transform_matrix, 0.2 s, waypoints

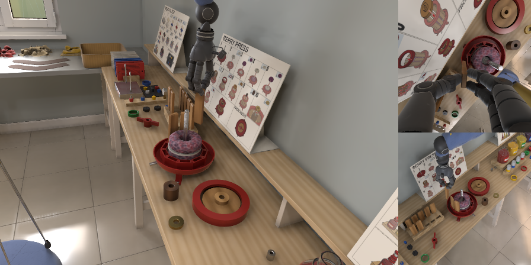R 853 -201 1066, 0 0 -100, -93 -37 0, 7, tips 0 -16 176, 15 13 178, -15 13 178. Base. Camera 305 -1028 1452, 48 72 -50, 85 -52 8
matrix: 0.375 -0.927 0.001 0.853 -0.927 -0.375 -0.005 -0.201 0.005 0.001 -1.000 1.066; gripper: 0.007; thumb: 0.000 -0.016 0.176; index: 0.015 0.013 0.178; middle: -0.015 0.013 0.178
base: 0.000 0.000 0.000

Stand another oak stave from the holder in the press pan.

matrix: 0.459 -0.889 0.001 0.837 -0.888 -0.459 -0.009 -0.218 0.008 0.004 -1.000 1.013; gripper: 0.000; thumb: 0.000 -0.004 0.171; index: 0.015 0.003 0.174; middle: -0.015 0.002 0.174
